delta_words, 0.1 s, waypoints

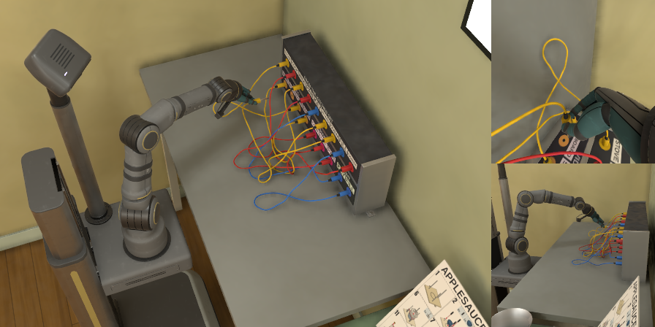R -5 1483 1502, 73 68 7, -25 17 95, 3, tips 12 28 104, 13 49 105, 6 37 54. Base. Camera 1580, -2 77 64, 100 2 0

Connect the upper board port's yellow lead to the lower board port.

R right 54 down 24 away 37 ccw 3 close 2t502513496i502486495m500500500 B500500500
